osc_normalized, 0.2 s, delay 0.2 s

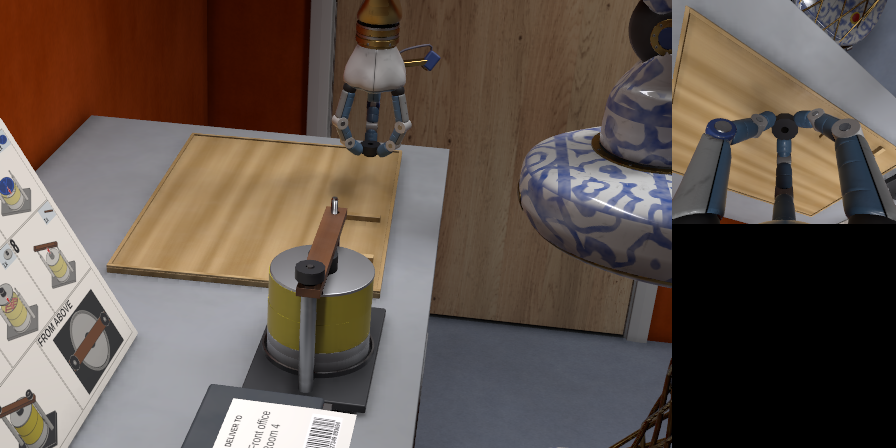R 442 -39 882, 0 -1 -100, -8 100 -1, 24, tips 0 -19 146, 18 11 145, -17 10 145. Base. Camera 309 1409 1459, 11 -89 -44, -99 -14 5

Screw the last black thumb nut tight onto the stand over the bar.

[-0.002, 0.214, 0.069, -0.001, 0.003, 0.237, 0.88, 0.000, 0.000, 0.000, 0.000, 0.000, 0.000, 0.000, 0.000, 0.000, 0.000, 0.000, 0.000]
